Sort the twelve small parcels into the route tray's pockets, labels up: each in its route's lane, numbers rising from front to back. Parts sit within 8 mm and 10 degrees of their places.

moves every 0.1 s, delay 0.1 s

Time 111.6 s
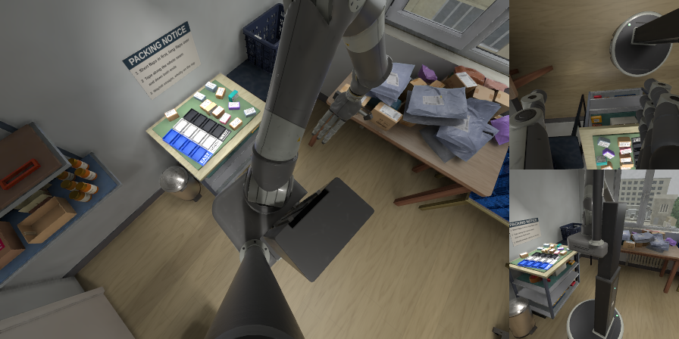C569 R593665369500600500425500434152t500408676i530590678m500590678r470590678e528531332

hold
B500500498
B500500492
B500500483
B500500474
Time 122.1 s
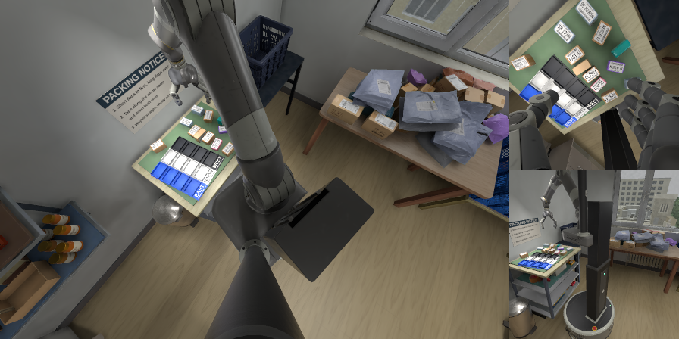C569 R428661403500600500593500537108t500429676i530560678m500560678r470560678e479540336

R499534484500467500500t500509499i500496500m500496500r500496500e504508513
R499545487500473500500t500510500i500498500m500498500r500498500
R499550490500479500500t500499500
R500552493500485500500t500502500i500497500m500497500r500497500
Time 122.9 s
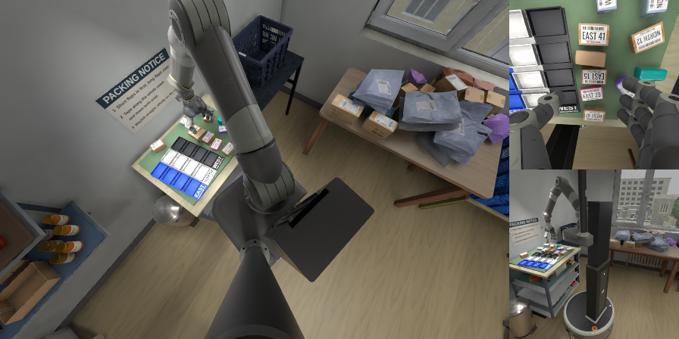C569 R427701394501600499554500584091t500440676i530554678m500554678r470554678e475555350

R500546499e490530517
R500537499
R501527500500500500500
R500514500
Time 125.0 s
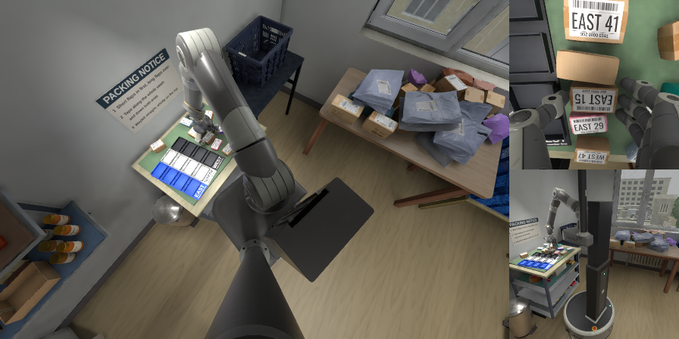C569 R428732394499600500552500586080t500447676i530550678m500550678r470550678e466577360

Rt500505500i500495500m500495500r500495500
Rt500505500i500495500m500495500r500495500
Rt500499500i500495500m500500501r500495500
Rt500499500i500495500m500501500r500495500
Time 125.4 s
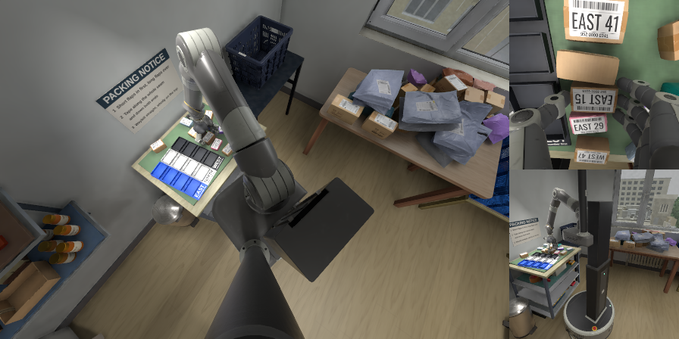C569 R428731394499600500552500586074t500450676i530544678m500547678r470544678e466577360

Rt500502500i500499500m500499500r500499500
Rt500506500m500497500
Rt500509499i500499499m500496499r500499499
R500498500500499500500
R500488499i500497499r500497499
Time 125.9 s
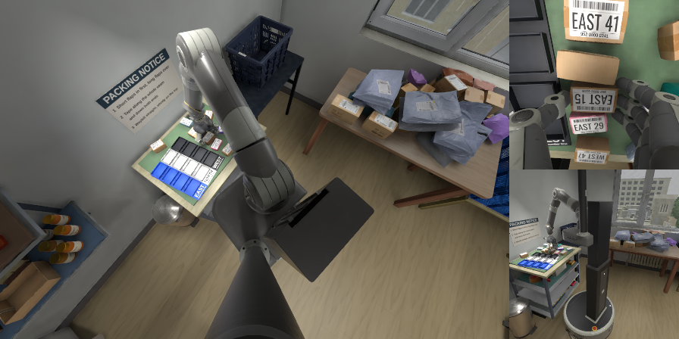C569 R428731394499600500551500586072t500451676i530544678m500546678r470544678e467577360

R499476497500497500500i500496500m500496500r500496500
R498464492500490500500m500495500
R497459485500482499500
R496462477500474499500
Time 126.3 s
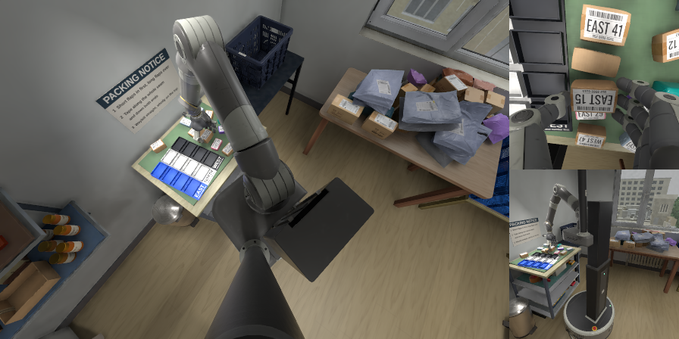C569 R428720392499600501542500591072t500451676i530544678m500546678r470544678e469569357

R494469470500467500500e512474487
R494479469500464499500e510481491
R493487469499464499500e505487493
R493493468499464499500e503491494
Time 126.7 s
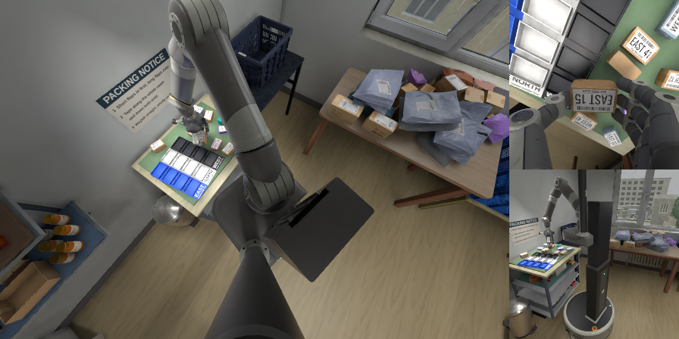C569 R425707379500600501492499600072t500451676i530544678m500546678r470544678e473557351

R493496468500465500500
R494498469500465500500
R494499469499464499500
R493500468499464499500
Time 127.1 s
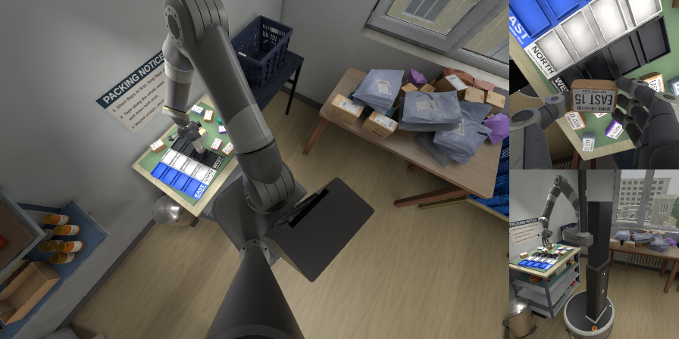C569 R422706365500600501441499581072t500451676i530544678m500546678r470544678e473553348

R493500468499465499500
R493500468499465500500
R494500468499464500500
R494500469500464500500
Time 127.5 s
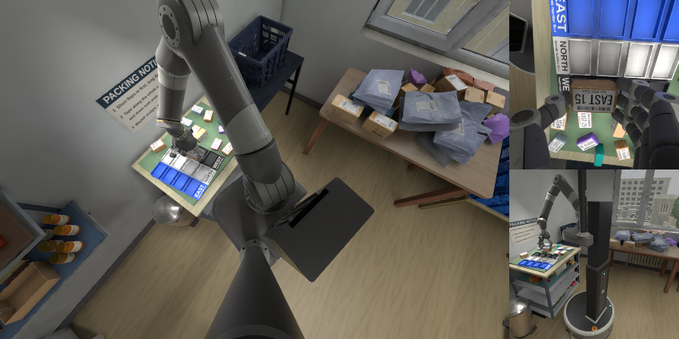C569 R419706351500600500407500537072t500451676i530544678m500546678r470544678e471553346

R493500469500464500500e494501497
R494500468499465500500e494502498
R494501469499465500500e492503497
R494503468500464500500e489504496
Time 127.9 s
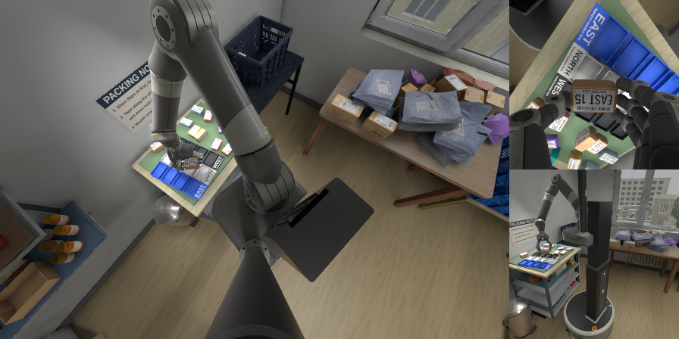C569 R417706337500600500402500483072t500451676i530544678m500546678r470544678e469553344

R493505468500464500500e487506496
R493509468500464500500e484509496
R494514469500465500500
R494522471499467500500
